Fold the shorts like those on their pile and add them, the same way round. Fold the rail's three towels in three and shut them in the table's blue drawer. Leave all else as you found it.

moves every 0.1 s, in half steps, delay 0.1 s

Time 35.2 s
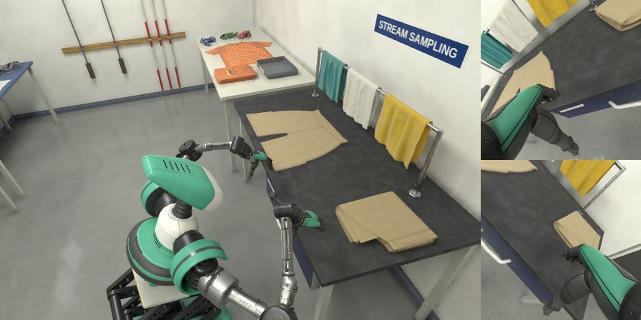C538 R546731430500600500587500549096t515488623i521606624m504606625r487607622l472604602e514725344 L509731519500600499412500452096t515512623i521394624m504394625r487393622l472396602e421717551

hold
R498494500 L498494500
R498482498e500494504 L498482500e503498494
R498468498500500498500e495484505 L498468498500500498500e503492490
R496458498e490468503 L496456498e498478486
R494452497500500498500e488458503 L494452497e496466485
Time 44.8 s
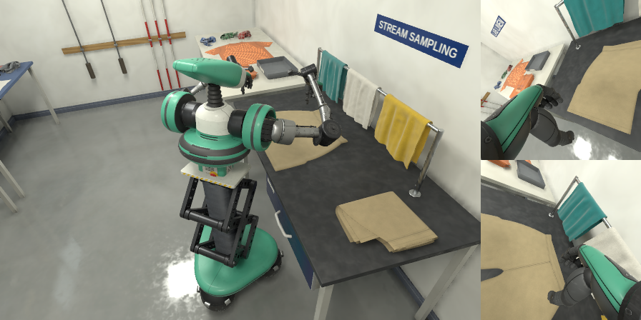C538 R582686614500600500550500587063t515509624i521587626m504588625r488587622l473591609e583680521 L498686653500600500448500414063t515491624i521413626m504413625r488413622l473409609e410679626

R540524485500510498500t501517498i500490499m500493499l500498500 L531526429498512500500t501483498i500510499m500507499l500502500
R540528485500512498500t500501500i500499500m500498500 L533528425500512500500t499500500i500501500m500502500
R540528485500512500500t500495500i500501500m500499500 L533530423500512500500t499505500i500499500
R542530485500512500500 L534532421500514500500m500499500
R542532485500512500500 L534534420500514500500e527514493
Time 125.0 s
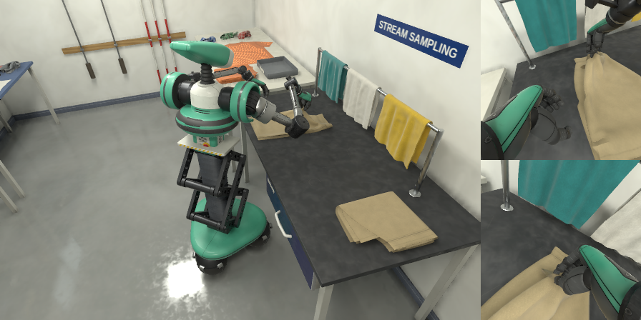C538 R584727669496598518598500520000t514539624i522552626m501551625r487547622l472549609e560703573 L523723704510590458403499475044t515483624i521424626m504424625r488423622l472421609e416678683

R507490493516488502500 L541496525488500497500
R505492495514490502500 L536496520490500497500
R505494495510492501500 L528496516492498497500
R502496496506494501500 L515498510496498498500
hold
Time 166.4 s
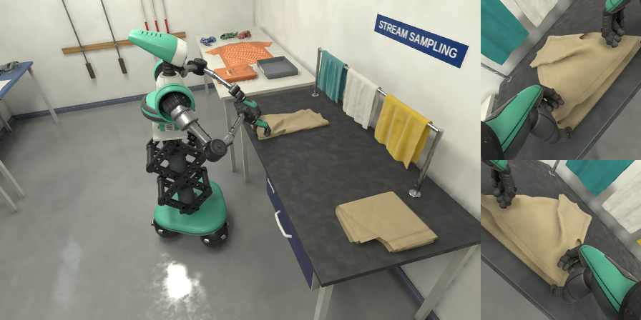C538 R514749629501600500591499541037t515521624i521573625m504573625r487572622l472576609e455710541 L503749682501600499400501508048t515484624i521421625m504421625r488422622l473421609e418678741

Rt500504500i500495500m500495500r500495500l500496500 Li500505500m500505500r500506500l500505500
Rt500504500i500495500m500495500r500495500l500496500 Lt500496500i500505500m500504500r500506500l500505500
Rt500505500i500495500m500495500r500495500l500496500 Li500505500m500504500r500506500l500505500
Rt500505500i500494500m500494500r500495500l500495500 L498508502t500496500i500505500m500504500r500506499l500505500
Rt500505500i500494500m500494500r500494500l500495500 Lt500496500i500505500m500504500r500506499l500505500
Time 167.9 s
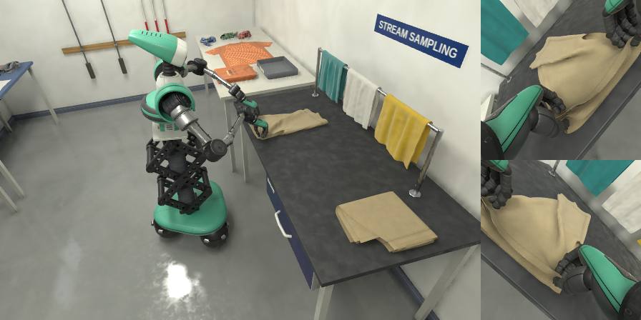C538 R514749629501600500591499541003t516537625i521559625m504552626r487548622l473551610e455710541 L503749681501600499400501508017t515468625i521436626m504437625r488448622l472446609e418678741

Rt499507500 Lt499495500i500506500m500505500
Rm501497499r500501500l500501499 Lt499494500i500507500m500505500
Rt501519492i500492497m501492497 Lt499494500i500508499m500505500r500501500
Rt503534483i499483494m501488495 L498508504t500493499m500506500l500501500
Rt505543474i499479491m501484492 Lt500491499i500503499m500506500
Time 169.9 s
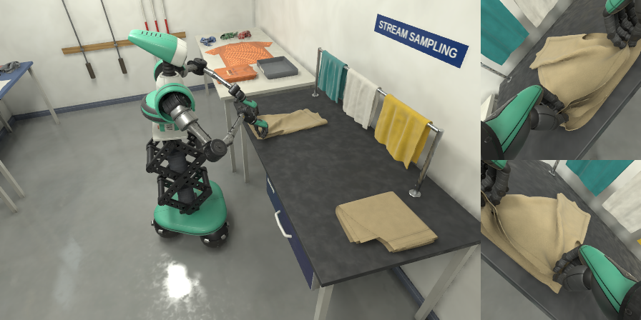C538 R514749629501600500591499540000t519542625i525555624m504548625r487547622l473549609e455710541 L503748682501600499400501508000t518458625i521443626m504443626r487451622l473450609e418678741

R506478503503500494500 L503480504501498494500
R506468501503500492500 L504472502499500494500
R506464501503500492500 L504464502499500492500
R508464501503500492500 L506462503499500490500
R508464501503498490500 L506462503501500490500
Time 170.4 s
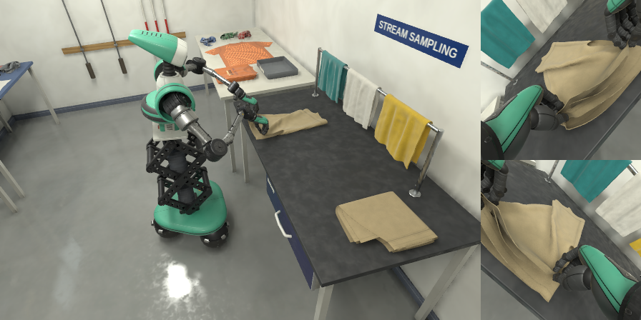C538 R516742629506600502591493540000t519542625i526556625m504547625r487547622l473549609e455709541 L504742682507600499400507507000t518458625i521442627m504444626r487452622l473450609e416677743

R508464501503498490500 L506464503499500492500i498527487
R508464501503500492500 L506466503499498492500
R506468501505500493500 L506468503499498492500
R504472500503500494500 L504472502501500494500
R504478500503500494500 L502478500500500496500
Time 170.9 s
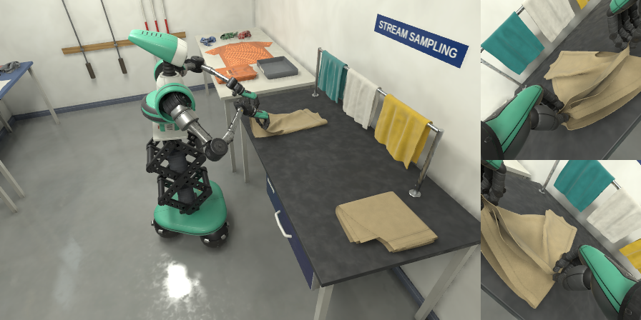C538 R518733629514599506590485540000t519542625i526556625m504547625r487547622l473549609e456708540 L506733683514599499401514506000t518458625i521442627m504444626r487452622l473450609e414675744

L502488500
R500496500 L500496500500500498500
L500498502
hold
hold
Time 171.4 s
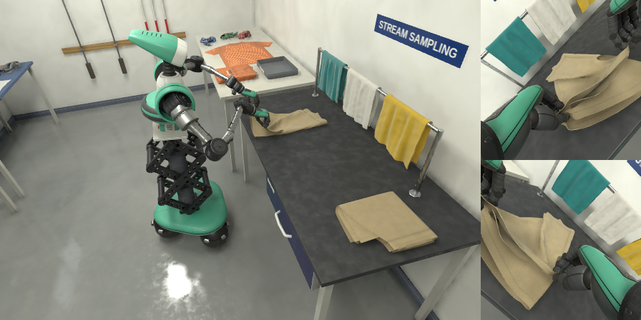C538 R519731630515599507590483540000t519542625i526556625m504547625r487547622l473549609e456707539 L506731683516599499402516506000t518458625i521442627m504444626r487452622l473450609e413674745

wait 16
R496506500498500502500 L498506500500500502500e504494498
R490514499497500506500 L494514497500500504500
R486522498497500508500 L492520497501500506500
R482526498497500510500 L490524497501500508500
R480528498495500511500 L490526499501500508500
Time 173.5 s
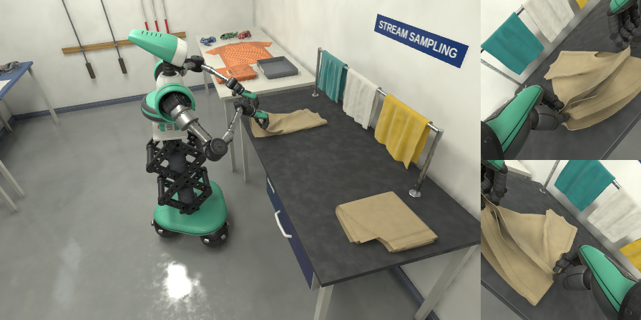C538 R517735629512599505591487540000t519542625i526556625m504547625r487547622l473549609e456708539 L505734683513599499401513507000t518458625i521442627m504444626r487452622l473450609e414674744

R478530497495500511500 L490528499501500510500
R478532497495500511500 L490530499501500510500
R478532497495500511500 L488530499499500510500
R480530498495500511500 L488528497499500508500
R482528498497500510500e500500500 L490526497501500508500
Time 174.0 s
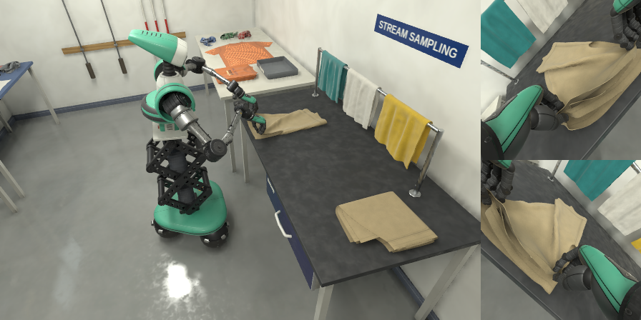C538 R511743629501600500591499541000t519542625i526556625m504547625r487547622l473549609e455710540 L502742683504600499400504507000t518458625i521442627m504444626r487452622l473450609e415676743

R484524498497500510500 L492522499501500506500
R488518497497500508500 L494516499501500506500
R492508499 L496508500
hold
hold
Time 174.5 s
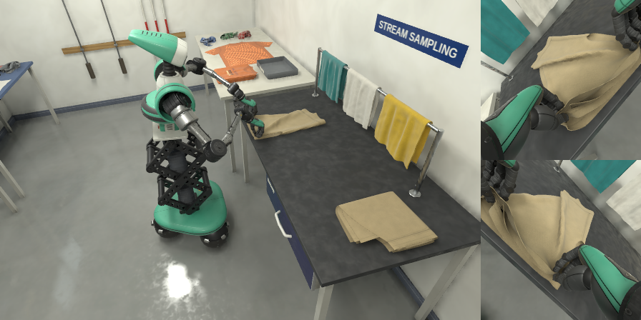C538 R507747628495600498591505541000t519542625i526556625m504547625r487547622l473549609e454710540 L501746682500600500400500507000t518458625i521442627m504444626r487452622l473450609e416677742

hold
L500500500
Rt502540476i494482492m501489494
Rt500527486i495489495m500498497r500507501l498507502
Rt498498498i497506500m500515501r499517501l497516502
Rt497477500i499518500m500526501r500526500l500527500
Rt497471501i499518501m501524501r500518500
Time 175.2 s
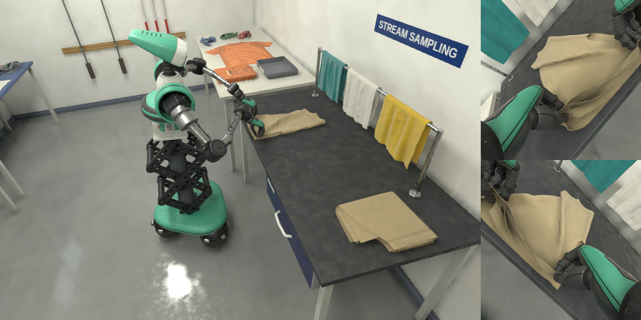C538 R507747628495600498591505541000t518543623i522561625m504555625r486559623l470561611e454710540 L501746682500600500400500507000t518458625i521442627m504444626r487452622l473450609e416678742

Ri499514500m500517499r501509499
Rt499491500i500504500m500507500r501506499l501505499
Rt500499500m500502500
hold
hold
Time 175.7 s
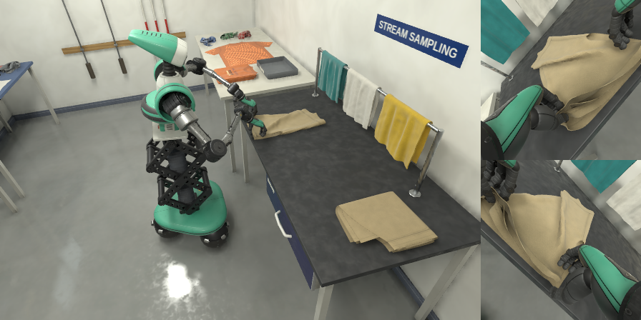C538 R507748628495600498591505541044t515517625i521576625m504577625r488577622l472579609e454710540 L501746682500600500400500507000t518458625i521442627m504444626r487452622l473450609e416678742

hold
R500500500
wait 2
R494486499500500498500
R488474497500500496500
R486468496503500494500
R490472497503500492500
R502482500
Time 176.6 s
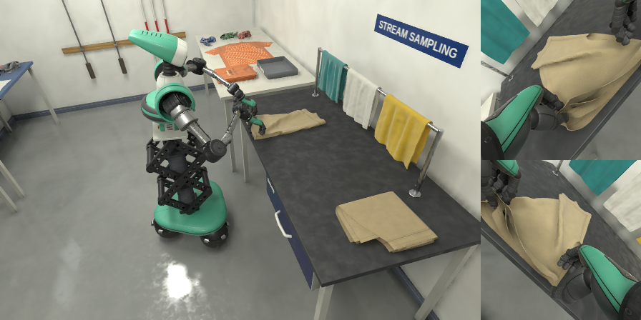C538 R506743628498600499591503541044t515517625i521576625m504577625r488577622l472579609e454709539 L501746682500600500400500507000t518458625i521442627m504444626r487452622l473450609e416678742

R514492504
R527498509
R537498513
R541498513
R537498511
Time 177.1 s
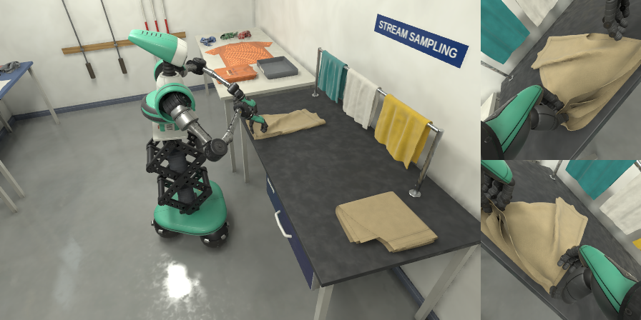C538 R510741629500600499591501541044t515517625i521576625m504577625r488577622l472579609e456709541 L501746682500600500400500507000t518458625i521442627m504444626r487452622l473450609e416678742

R523498507
hold
hold
hold
hold
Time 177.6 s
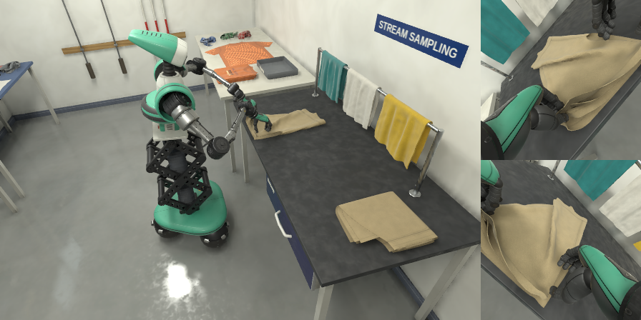C538 R516741631500600499591500541044t515517625i521576625m504577625r488577622l472579609e458709544 L501746682500600500400500507000t518458625i521442627m504444626r487452622l473450609e416678742

R498508502
R494518501502502500500
R492526503
R492528503500504500500
R494526503500504498500
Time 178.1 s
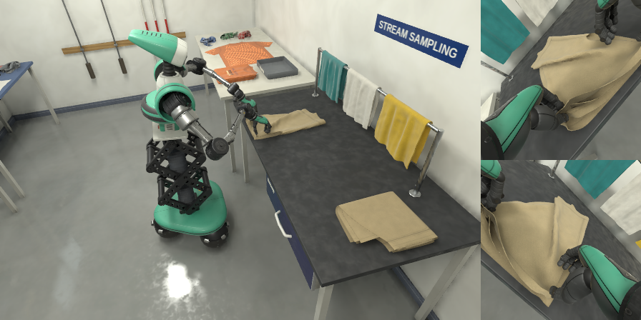C538 R514745631500600500592500540044t515517625i521576625m504577625r488577622l472579609e457710544 L501746682500600500400500507000t518458625i521442627m504444626r487452622l473450609e416678742

R494524503
R496514502500502500500
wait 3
R498502500
R498504500
Ri499500500
R500506500t500500499
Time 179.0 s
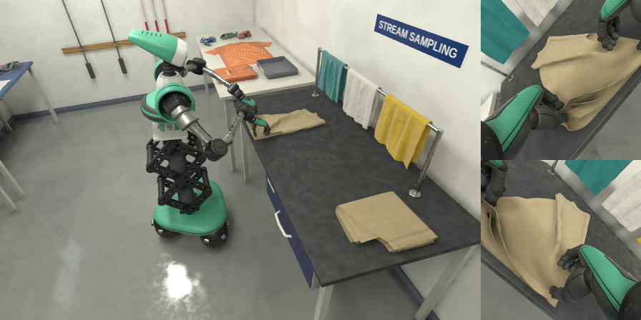C538 R513749632500600500593500538044t515517625i521576625m504577625r488577622l472579609e455712544 L501746682500600500400500507000t518458625i521442627m504444626r487452622l473450609e416678742

hold
hold
Rt501500500
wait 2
R498506500i501500500m499499500
Rt501500501
hold
Rt501501501
hold
Rt501503500i500497500m501497500r500497500l500496500
Rt501506500i500495500m501495500r500495500l500494500
Rr500495500l500494500
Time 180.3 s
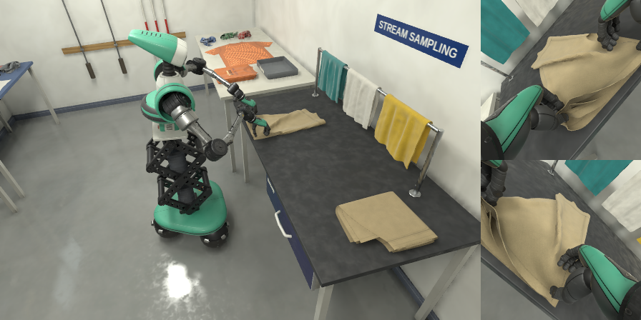C538 R513749632500600500593500538042t515518625i521576625m504575625r488575622l472577609e455712545 L501746682500600500400500507000t518458625i521442627m504444626r487452622l473450609e416678742

Ri500495500m500495500r500495500l500494500
Rt500505500i500495500m500495500r500495500l500494500
Rt500506500i500495500m500495500r500495500l500495500
R500506498t500506500i500494500m500495500r500495500l500495500
Rt500507500i500494500m500495500r500495500l500495500
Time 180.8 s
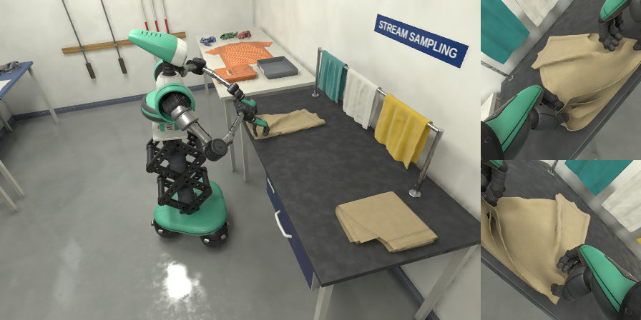C538 R513749632500600500593500538031t515523625i521570626m504569626r488567622l472568609e455712545 L501746682500600500400500507000t518458625i521442627m504444626r487452622l473450609e416678742

Rt500508500i500494500m500494500r500495500l500495500
Rt500507499i500493499m500494499r500495500l500495500
Rt500509499i500493499m500494499r500495500l500495500
Rt500508499i500493499m500494499r500495500l500495500
Rm500495500r500495500l501495500
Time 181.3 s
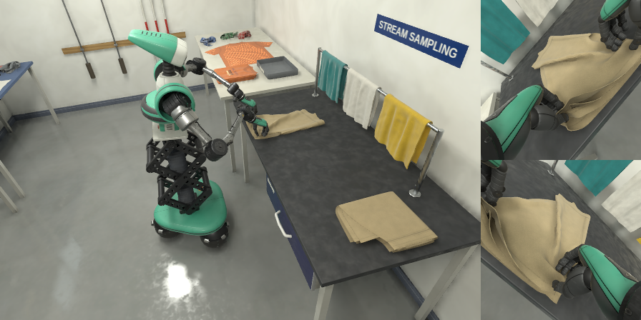C538 R513749632500600500593499538016t514531625i521563626m504561625r488559622l472560609e455712545 L501746682500600500400500507000t518458625i521442627m504444626r487452622l473450609e416678742

Rt501507500i500494500m500495500r500495500l501495500
Ri500494500m500495500r500495500l500495500
Rt501508499i499493499m500494499r500495500l500495500
Rt500503499i499492499m500494500r500494500l500495500
Ri500492499m500494499r500495500
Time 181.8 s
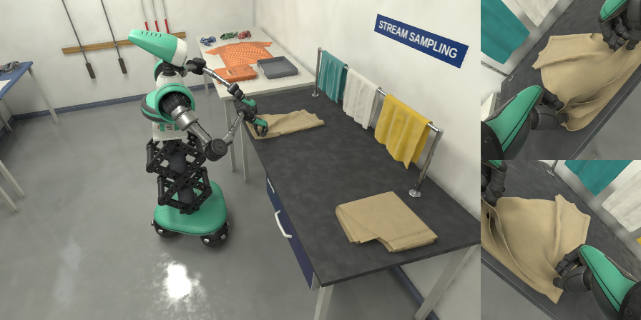C538 R513749632500600500593499538006t515535626i521558626m504556626r488551622l472552609e455712545 L501746682500600500400500507000t518458625i521442627m504444626r487452622l473450609e416678742

Ri500492499m500493499
Rt501512497i500494498m500496498
Rt503529489i498487494m501493496
Rt506542480i498479490m501489494
Rt507544475i498476488m501487493
